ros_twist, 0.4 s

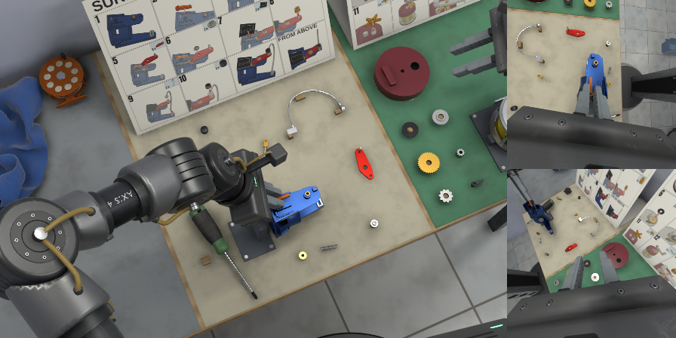R 564 -328 213, 24 67 -70, 94 -34 0, 30. L 468 43 153, -11 -48 -87, -98 17 2, 9. Base. Camera 152 192 1372, 29 -10 -95, -36 -93 -1

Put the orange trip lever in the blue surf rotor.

right_twist: {linear: {x: 0.000, y: 0.000, z: 0.000}, angular: {x: 0.00, y: 0.00, z: 0.00}}
right_gripper: {position: 0.030}
left_twist: {linear: {x: 0.000, y: 0.000, z: -0.009}, angular: {x: 0.00, y: 0.00, z: 0.00}}
left_gripper: {position: 0.006}
cmd_vel: {linear: {x: 0.000, y: 0.000}, angular: {z: 0.000}}
